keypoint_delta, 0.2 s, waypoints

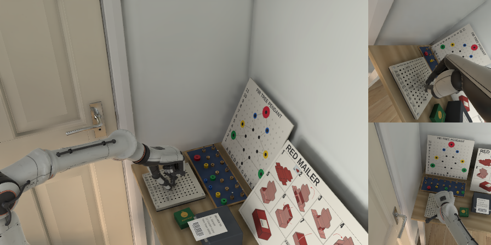R -67 1117 1106, 23 97 -11, 69 -8 72, 0, tips 21 56 176, 23 77 178, 9 63 91, -14 60 81, -31 59 74. Base. Camera 1169, -1 61 79, 100 2 0

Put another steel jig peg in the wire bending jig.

R501504500497500497504499503t501506498i501494498m500499501r500500500l501499500 B499500500
